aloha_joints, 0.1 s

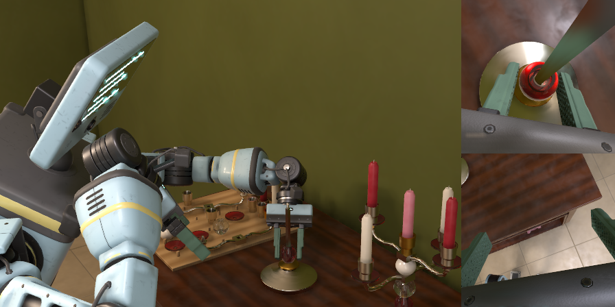R joints 123 45 -43 136 -87 110 -114, 401 -179 354, 54 20 -82, 34 -94 0, 110. L joints 95 42 -60 68 -72 85 -78, 597 240 70, -9 -65 -75, -99 14 0, 42. Torso joints 350. Base. Camera 493 -1256 928, -2 93 -37, 100 0 -4
[1.659, 0.734, -1.042, 1.186, -1.252, 1.481, -1.370, 0.38, 2.152, 0.792, -0.746, 2.369, -1.520, 1.926, -1.992, 1.00, 0.350, 0.000, 0.000, 0.000]

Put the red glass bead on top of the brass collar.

[1.660, 0.735, -1.041, 1.186, -1.252, 1.481, -1.369, 0.49, 2.151, 0.791, -0.746, 2.369, -1.520, 1.926, -1.992, 1.00, 0.350, 0.000, 0.000, 0.000]
